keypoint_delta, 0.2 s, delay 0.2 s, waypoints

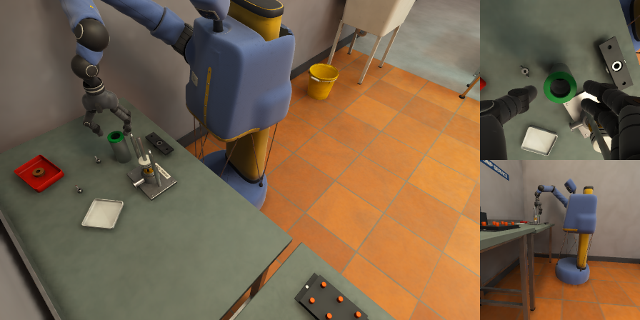R -452 736 772, 0 100 0, 97 0 23, 68, tips 0 -46 177, 15 44 178, -15 44 178. Base. Camera 1697, 3 76 65, 100 -4 0

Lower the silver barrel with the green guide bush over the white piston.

R499530502498501495506499497t500500500i500501500m500500500 B500500500
